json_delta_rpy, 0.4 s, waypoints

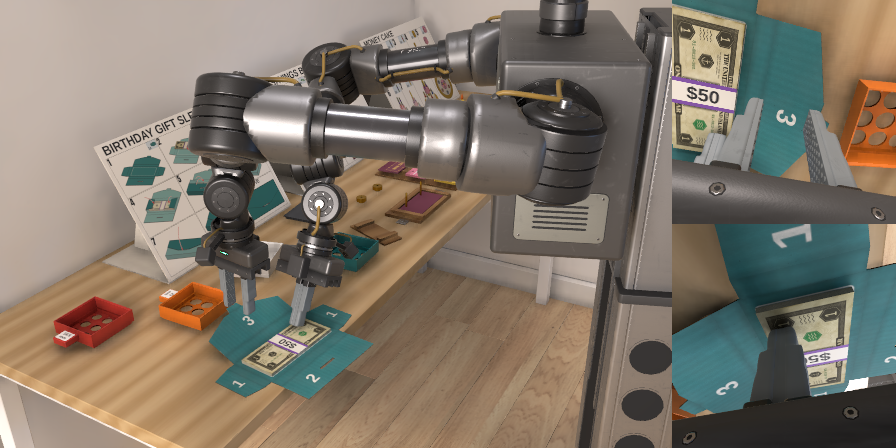R 452 37 22, 19 39 -90, -90 44 0, 0. L 540 83 76, 2 -1 -100, 90 -43 3, 34. Base. Camera 147 1102 736, 19 -88 -43, -98 -19 -4

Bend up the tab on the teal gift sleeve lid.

{"right": {"position": {"x": 0.2, "y": 0.1, "z": -9.1}, "rotation": {"roll": -0.5, "pitch": 0.3, "yaw": 0.1}}, "left": {"position": {"x": 29.7, "y": -36.3, "z": -21.5}, "rotation": {"roll": -1.0, "pitch": -1.9, "yaw": 0.0}, "grip": 0.22}}
